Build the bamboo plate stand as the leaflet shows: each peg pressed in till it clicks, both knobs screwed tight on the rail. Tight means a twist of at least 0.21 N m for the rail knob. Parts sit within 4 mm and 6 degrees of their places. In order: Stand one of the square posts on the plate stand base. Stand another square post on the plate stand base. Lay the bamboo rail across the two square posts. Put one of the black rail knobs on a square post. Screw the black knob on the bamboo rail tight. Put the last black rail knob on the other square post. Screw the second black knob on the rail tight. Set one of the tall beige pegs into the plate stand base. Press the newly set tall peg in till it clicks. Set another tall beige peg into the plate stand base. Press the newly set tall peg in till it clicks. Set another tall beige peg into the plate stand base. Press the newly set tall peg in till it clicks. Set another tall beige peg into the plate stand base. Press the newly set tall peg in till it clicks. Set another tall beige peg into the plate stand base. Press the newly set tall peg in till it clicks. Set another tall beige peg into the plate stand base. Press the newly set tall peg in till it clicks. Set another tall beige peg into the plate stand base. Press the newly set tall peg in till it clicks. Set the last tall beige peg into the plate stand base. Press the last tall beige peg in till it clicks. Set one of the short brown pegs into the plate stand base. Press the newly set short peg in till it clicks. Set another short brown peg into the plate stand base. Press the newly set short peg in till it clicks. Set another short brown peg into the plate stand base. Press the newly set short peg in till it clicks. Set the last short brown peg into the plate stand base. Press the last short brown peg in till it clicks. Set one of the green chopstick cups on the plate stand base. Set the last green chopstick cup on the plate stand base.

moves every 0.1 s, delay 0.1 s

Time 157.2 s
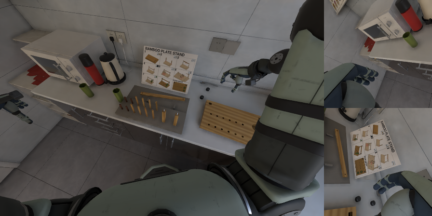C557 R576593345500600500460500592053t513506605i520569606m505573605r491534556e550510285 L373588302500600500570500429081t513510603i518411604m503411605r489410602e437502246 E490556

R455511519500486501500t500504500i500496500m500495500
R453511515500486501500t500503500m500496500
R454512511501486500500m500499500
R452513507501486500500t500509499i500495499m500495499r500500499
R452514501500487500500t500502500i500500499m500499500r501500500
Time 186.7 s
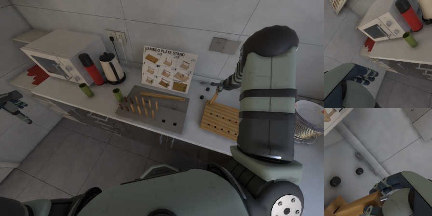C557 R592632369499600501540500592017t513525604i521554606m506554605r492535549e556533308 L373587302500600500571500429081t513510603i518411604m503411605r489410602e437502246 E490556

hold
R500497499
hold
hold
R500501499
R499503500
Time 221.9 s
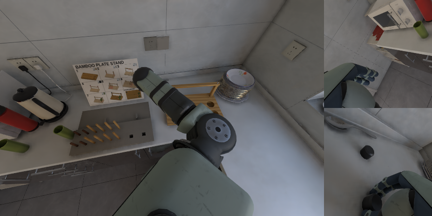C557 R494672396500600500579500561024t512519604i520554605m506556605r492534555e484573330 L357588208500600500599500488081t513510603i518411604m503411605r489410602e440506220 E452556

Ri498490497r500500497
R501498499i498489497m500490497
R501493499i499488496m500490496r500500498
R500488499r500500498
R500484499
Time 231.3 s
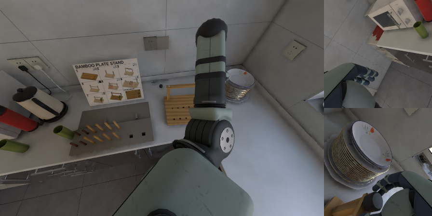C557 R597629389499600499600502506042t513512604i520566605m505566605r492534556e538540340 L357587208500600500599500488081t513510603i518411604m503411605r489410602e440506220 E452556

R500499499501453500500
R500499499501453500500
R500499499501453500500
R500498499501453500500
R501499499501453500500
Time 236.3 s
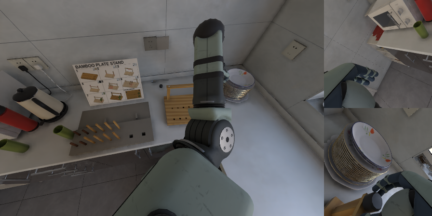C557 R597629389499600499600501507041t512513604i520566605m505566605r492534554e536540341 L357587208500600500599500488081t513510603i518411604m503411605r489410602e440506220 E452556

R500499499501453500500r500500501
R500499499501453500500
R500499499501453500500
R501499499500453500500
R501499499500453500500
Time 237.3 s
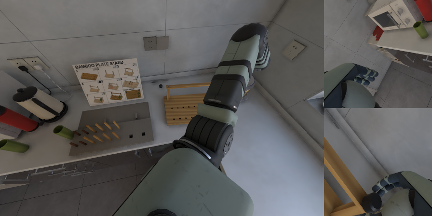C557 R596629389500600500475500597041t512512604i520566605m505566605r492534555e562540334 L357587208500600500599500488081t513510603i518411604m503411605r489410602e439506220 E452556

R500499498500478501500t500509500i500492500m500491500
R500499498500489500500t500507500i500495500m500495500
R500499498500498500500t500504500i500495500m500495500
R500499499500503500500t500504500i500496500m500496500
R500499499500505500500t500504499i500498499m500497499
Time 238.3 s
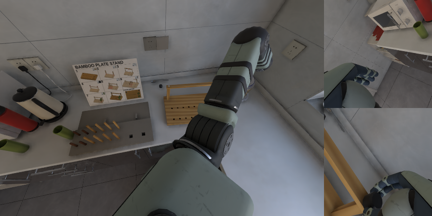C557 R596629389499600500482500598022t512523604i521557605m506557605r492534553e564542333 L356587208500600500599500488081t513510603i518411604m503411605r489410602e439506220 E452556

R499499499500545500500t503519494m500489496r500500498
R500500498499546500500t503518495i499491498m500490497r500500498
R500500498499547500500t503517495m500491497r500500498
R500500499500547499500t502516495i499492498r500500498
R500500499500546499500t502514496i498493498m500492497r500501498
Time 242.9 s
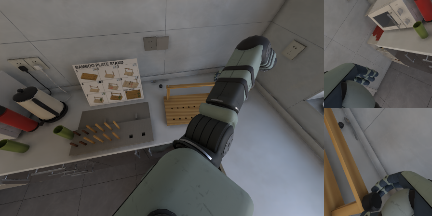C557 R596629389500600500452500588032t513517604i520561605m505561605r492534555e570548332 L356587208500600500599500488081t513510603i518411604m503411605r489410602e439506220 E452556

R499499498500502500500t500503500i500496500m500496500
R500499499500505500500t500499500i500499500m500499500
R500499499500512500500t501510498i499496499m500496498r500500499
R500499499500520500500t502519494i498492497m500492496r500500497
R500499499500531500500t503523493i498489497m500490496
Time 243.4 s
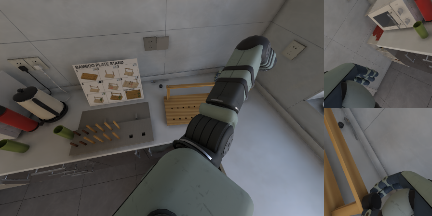C557 R596629389500600500458500591025t512520604i520557605m505557605r492534555e568547333 L356588208500600500599500488081t513510603i518411604m503411605r489410602e439506220 E452556

R499499499500540500500t503520493
R499499498500547500500t503520494i499489497m499490497r500500498
R500499498500551500500t503519494r500500498
R500500498500552500500t503518495i499490497m500491497r500500498
R500500499499553500500t503516496i498491498m500493498r500500498
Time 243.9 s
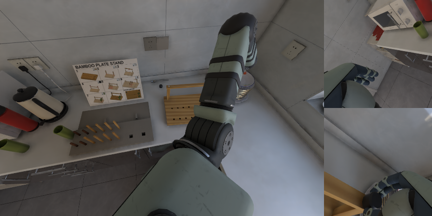C557 R596629389499600500533500594021t511522604i520556605m505555605r492534551e550534335 L356588208500600500599500488081t513510603i518411604m503411605r489410602e439506221 E452556

R501500499499553500500t503514496i498492498m500494498r500500498
R501500499500553499500t503513497i499493498r500501498
R501500499500554499500t503511497i499494498m500495498
R500499499500554500500t503510498i499494499r500501499
R501499499500554500500m500496499
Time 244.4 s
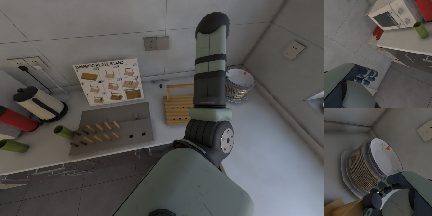C557 R597629389500600500597500524022t512522604i520556605m505556605r492535548e536537339 L357588208500600500599500488081t513510603i518411604m503411605r489410602e440506220 E452556

R501499499500553500500t503512497m500495498r499501499
R500500499500550500500
R500500498500545501500t503511497
R500499498500535501500
R501499498500525501500
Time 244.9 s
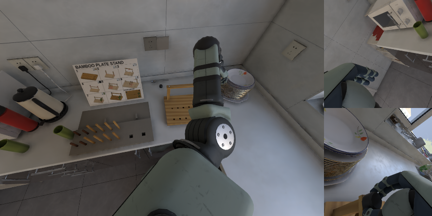C557 R597629389500600500576500435022t512522604i520556606m505556605r491536547e541556346 L357588208500600500599500488081t513510603i518411604m503411605r489410602e439506220 E452556

R501499498500513500500
Rt502512497i499493498
Rt502513497m500495499
hold
Rt501510498i499495499m500496499
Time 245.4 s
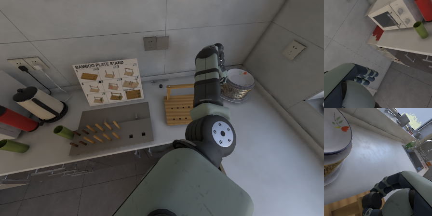C557 R597629389500600500558500419022t513521604i520556605m505555605r491536547e544563347 L357588208500600500599500488081t513510603i518411604m503411605r489410602e439506220 E452556

R500499499500499501500t500503499i500498499m500499499
R500499499500498501500t500499500i500501500m500500499
R500499499500497500500m500501500
R500499498500496500500i500501500m500501500
R500499498500492500500t500499500i500501500m500501500
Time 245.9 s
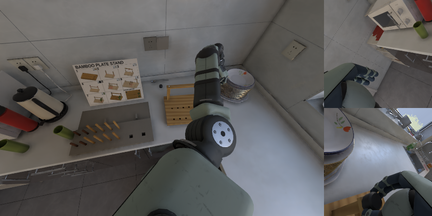C557 R597629389500600500561500421025t512520604i520558605m505556605r491536547e544563347 L357588208500600500599500488081t513510603i518411604m503411605r489410602e439506220 E452556

R500499498501486500500t500497500i500503500m500503500
R500499499501476500500t500493500i500508500m500509500r500499502
R500499499500466500500t500493500r500498505
R499498498500458500500t500496500r501498505e484463490
R500498498500454499500r501499505
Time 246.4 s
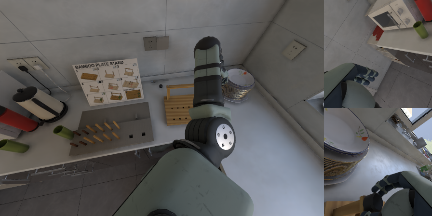C557 R597629389499600500585501448038t512514604i520565605m505564605r491535549e540551345 L357588208500600500599500488081t513510603i518411604m503411605r489410602e439506220 E452556

R500499499501453500500r500500504
R500500499501454500500
R500500499501454500500
R500499499500453500500
R500499499500453500500
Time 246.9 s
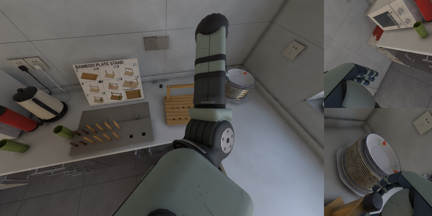C557 R596629389500600500594501533041t512513604i520566605m505566605r491534555e537536338 L357587208500600500599500488081t513510603i518411604m503411605r489410602e440506220 E452556

R500499499501453500500
R501499499501453500500
R501498499500453500500
R501499499500453501500
R500499499500454501500
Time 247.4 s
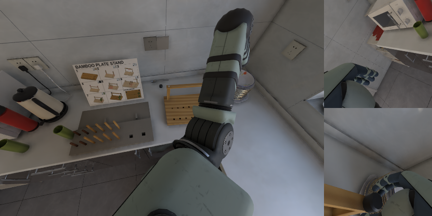C557 R596629389500600500534500594041t512513604i520566605m505566605r491534555e550534335 L357587208500600500599500488081t513510603i518411604m503411605r489410602e439506220 E452556

R500499498501456500500
R500499498501459500500t500502500i500498500m500499500
R500499498500468500500t500505500i500495500m500495500
R500499497500477500500t500509500i500491500m500492500
R500499498t500504500i500495500m500491500
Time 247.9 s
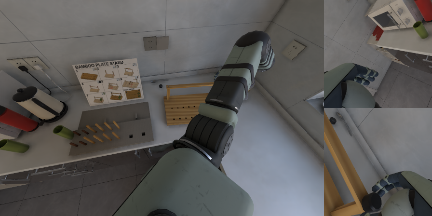C557 R596629389500600500459500591038t512514604i520564605m505564605r491534555e568546333 L356587208500600500599500488081t513510603i518411604m503411605r489410602e439506220 E452556

R500499499500499501500t500504500i500494500m500496500
R499499499500502501500t500503500m500497500
R500499498500504500500
R500499499500511500500t501508498i499496499m500496499
R500499499500520500500t502518495i498491497m500492497r500500498
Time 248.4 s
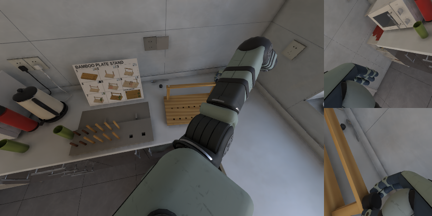C557 R596629389500600500453500588025t512519605i520557606m505557605r491534555e570548332 L356587208500600500599500488081t513510603i518411604m503411605r489410602e439506220 E452556

R500499499500531500500t503522493i498489496m500490496
R499499499500541500500t503519494r500500497
R499499499500547500500t503519494i499489497
R499500498499551500500r500500498
R500500498499552500500t503517495i499490497m499491497r500500498
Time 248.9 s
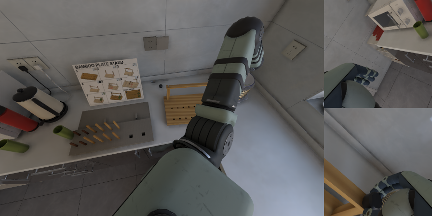C557 R596629389499600500515500599021t512522604i520556605m505555605r491534552e555536334 L356587208500600500599500488081t513510603i518411604m503411605r489410602e439506220 E452556

R501500499500553499500t503516496i498491498m499492498r500500498
R501500499500554499500t503514496i498492498m500493498r500501498
R500500499500553500500t503513497m500494498r500501498
R501500499500553500500t503512497i499493498m500495498r500501498
R501500499499553500500t502511497r500501498
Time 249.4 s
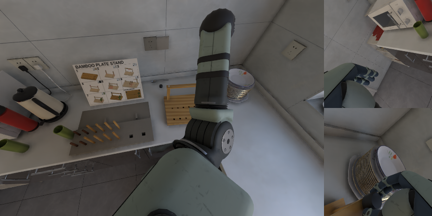C557 R597629389500600500591500542022t512521604i520556605m505555605r491535549e538534338 L357587208500600500599500488081t513510603i518411604m503411605r489410602e440506221 E452556

R501500499499554500500t502510498i499494499
R500499499500553500500m500496499r500501499
R500499499500549500500t503512497i499493498m500495498
R500500499500544500500
R501499498500536500500i499494498
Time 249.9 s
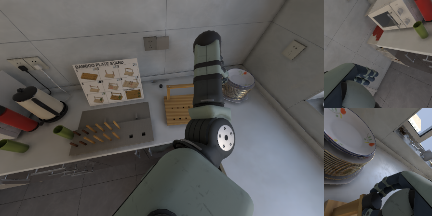C557 R597629389500600500586500448022t512521604i520556605m505555605r491536547e539551345 L357587208500600500599500488081t513510603i518411604m503411605r489410602e440506220 E452556

R501499498500525501500
R501499498500513501500t502514496i499493498
Rt502515496m500494498
Ri499492498
hold
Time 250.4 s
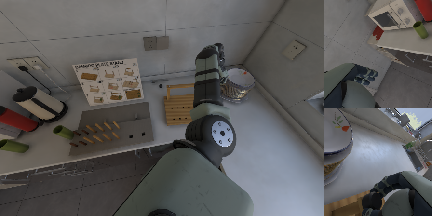C557 R597629389500600500558500419022t512521604i520556605m505555605r491536547e545564347 L357587208500600500599500488081t513510603i518411604m503411605r489410602e439506220 E452556

R500499498t502511498i499494499m500495499
R500499498500499500500t501504499i499498499m500498499
R500499498500498500500t500499500i500501500m500501500
R500499499501497500500
R500499499501496500500i500501500m500501500
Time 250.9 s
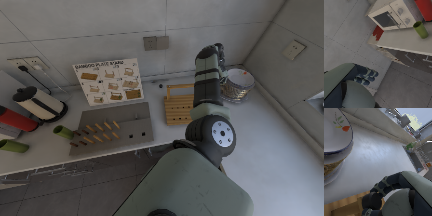C557 R597629389500600500560500420024t513520604i520557605m505556605r491536547e544564347 L357587208500600500599500488081t513510603i518411604m503411605r489410602e439506220 E452556

R500499498500492500500t500499500i500501500m500501500
R500499498500486500500t500497500i500503500m500503500
R499499499500476500500t500493500i500507500m500508500r500499502
R500499499500466500500i500508500m500508500r500499504
R500498498500458500500t500496500m500506500r500499504e486461490
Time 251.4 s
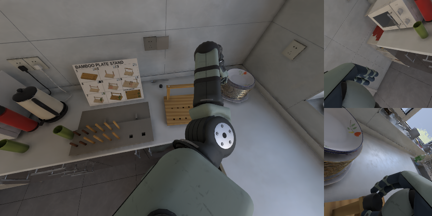C557 R597629389499600500577500436031t512516604i521561605m505560605r491536547e541556346 L357587208500600500599500488081t513510603i518411604m503411605r489410602e439506220 E452556

R500498498501454499500i499502500r500499505
R500499499501454500500r500499504
R500500499500454500500r500499504
R500500499501453500500
R500499499501453500500
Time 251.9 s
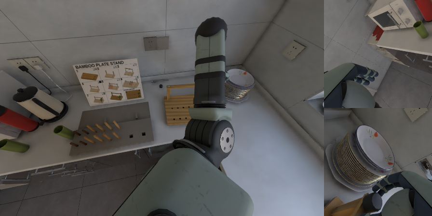C557 R597630389500600499599500514041t512512604i520566605m505566605r491534554e537538340 L357588208500600500599500488081t513510603i518411604m503411605r489410602e440506220 E452556

R500498499501453500500
R500499499500453500500
R500499499500453500500
R501499499501454501500
R501499499501454501500
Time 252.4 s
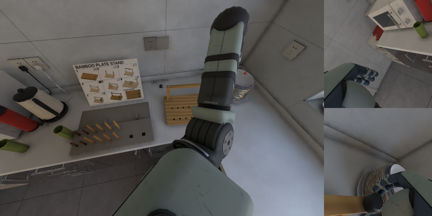C557 R596630389500600499551500586041t512512604i520566605m505566605r491534556e547532335 L357588208500600500599500488081t513510603i518411604m503411605r489410602e439506220 E452556

R501499498500453500500
R500499498500455500500
R500499498500460500500t500502500i500498500m500499500e529532502
R500499498500469500500t500505500i500495500m500495500
R499500498500477500500t500509500i500492500m500492500
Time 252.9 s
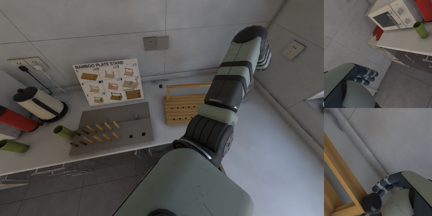C557 R596629389500600500471500596041t512513604i520565605m505566605r491534556e565543334 L356587208500600500599500488081t513510603i518411604m503411605r489410602e439506220 E452556

Rt500510500i500495500m500495500
R500499498t500504500i500495500m500495500
R500498499500502501500t500503500i500496500m500496500
R500499499500505500500t501505499i500496499m500497499r500500499
R500499499500512500500t501513496i499494498m500495498r500500497
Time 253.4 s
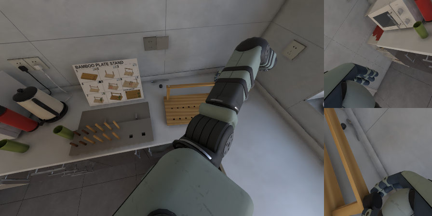C557 R596629389500600500453500588025t512520605i520558606m505558605r491534556e570549333 L356587208500600500599500488081t513510603i518411604m503411605r489410602e439506220 E452556

R500499499500520500500t502518495i499493498m500494498
R500499499500531500500t502516495
R499499498500540500500t502516495i499491498m500492497r500500498
R499499498500547500500t503516495m500491497r500500498
R500499498500550500500t503518495i499490498m499490497r500500498
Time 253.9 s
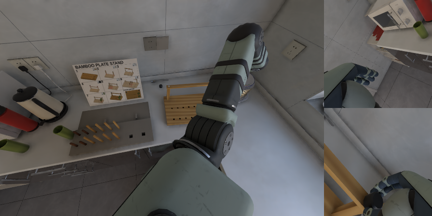C557 R596629389499600500498500600022t512523604i520557605m505558605r491534552e558539335 L356587208500600500599500488081t513510603i518411604m503411605r489410602e439506220 E452556

R500500499499551499500t503519494i499490497r500500498
R500500499499552499500t503518495i499491498r500501498
R501499499500553500500t503516496i498493498m500493498r500501498
R501499499500553500500t503514496r500501498
R501499499500553500500t502512497i499494498m500494498r500501498
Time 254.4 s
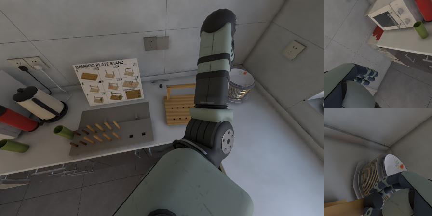C557 R596629389499600500581500559022t512522604i520556605m505557605r491535549e538534337 L357588208500600500599500488081t513510603i518411604m503411605r489410602e440506220 E452556

R501499499500553500500t502511497i499495498m500495498
R501499499500553500500t502510497r500501499
R501499498500552500500i499495499
R500499498500549500500t502513497i499494499m500494498
R500499497499545500500t503517495i499492498m500493497
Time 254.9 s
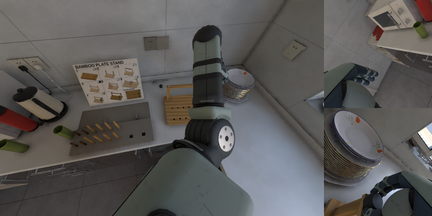C557 R597629389500600501593501464022t512522604i520556605m505557605r491536547e537547343 L357587208500600500599500488081t513510603i518411604m503411605r489410602e440506220 E452556

R500499497499535500500
R500499497500524500500
R500498498500513501500m500493498
R500498498
hold
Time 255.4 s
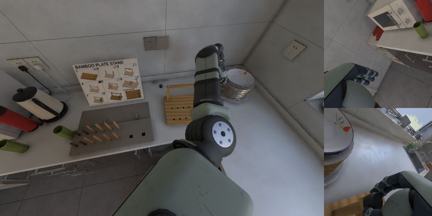C557 R597629389500600500559500419022t513522604i520556605m505557605r491536547e544563346 L357587208500600500599500488081t513510603i518411604m503411605r489410602e439506220 E452556

hold
Rt502515496
Rt501508498i500496499m500496499
R500499498500498500500t500501500i500499500m500499500
R500499498501497500500t500499500i500501500m500501500
R500499498501497500500
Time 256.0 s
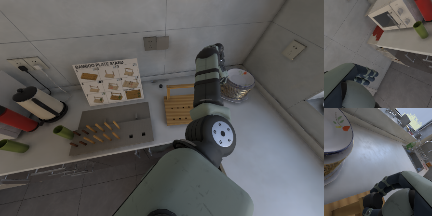C557 R597629389500600500560500420023t512521604i520557605m505557605r491536547e544563347 L357587208500600500599500488081t513510603i518411604m503411605r489410602e439506220 E452556

R500499498500494500500t500500499i500501500m500501500
R500499498500489500500t500499500i500501500m500502500
R500499499500479500500t500496500i500505500m500506500
R500499499500466500500t500492500i500508500m500508500r500499504
R499498499500456499500m500505500r500498505e481461490
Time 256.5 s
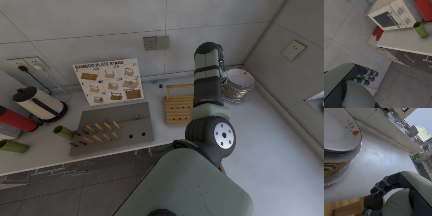C557 R597629389499600500574500433029t513519604i520559605m505561605r491536547e541557346 L357587208500600500599500488081t513510603i518411604m503411605r489410602e439506220 E452556

R499498498501450499500t500496500r500498506
R500499498501448500500r500499504
R500500498500447500500r500500503
R501500499500447500500e502481490
R500499500501448500500
